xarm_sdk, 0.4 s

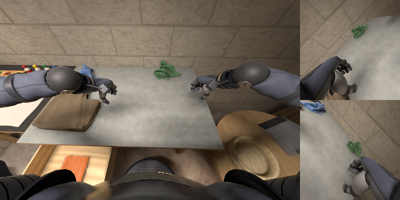R 454 -237 986, 0 0 -100, 94 34 0, 44, tips 15 18 124, 21 76 126, 4 77 125, -13 76 121, -28 79 109. L 434 192 986, 0 0 -100, -96 26 0, 44, tips 14 -17 124, 21 -76 125, 4 -76 126, -12 -77 121, -28 -79 109. Base. Head 0 53. Camera 127 0 1367, 60 0 -80, 0 -100 0
right.set_servo_cartesian([453.8, -237.4, 986.1, 179.8, -0.1, 109.7])
right.set_gripper_position(389)
right.move_thumb(15.2, 17.6, 124.3)
right.move_index(20.5, 76.5, 125.6)
right.move_middle(3.8, 76.7, 125.2)
right.move_ring(-12.9, 76.4, 121.2)
right.move_little(-27.7, 78.9, 109.4)
left.set_servo_cartesian([434.0, 192.0, 985.9, -180.0, 0.0, -105.2])
left.set_gripper_position(388)
left.move_thumb(14.4, -17.5, 124.5)
left.move_index(21.0, -76.2, 125.3)
left.move_middle(3.8, -76.3, 125.6)
left.move_ring(-12.1, -77.0, 121.2)
left.move_little(-27.9, -78.8, 109.5)
base.move(0.0, 0.0, 0.0)
head.move(0.0, 52.7)

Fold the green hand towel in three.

right.set_servo_cartesian([452.4, -236.4, 987.7, 179.7, 0.0, 109.7])
right.set_gripper_position(388)
right.move_thumb(15.3, 17.8, 124.3)
right.move_index(20.5, 76.6, 125.6)
right.move_ring(-12.9, 76.5, 121.2)
right.move_little(-27.6, 79.0, 109.4)
left.set_servo_cartesian([432.0, 192.7, 987.0, -179.8, 0.0, -105.2])
left.set_gripper_position(391)
left.move_thumb(14.5, -17.3, 124.5)
left.move_index(20.9, -76.7, 125.2)
left.move_ring(-12.1, -77.1, 121.2)
left.move_little(-27.9, -78.9, 109.5)
base.move(26.8, 2.6, 11.3)
head.move(-0.1, 52.7)
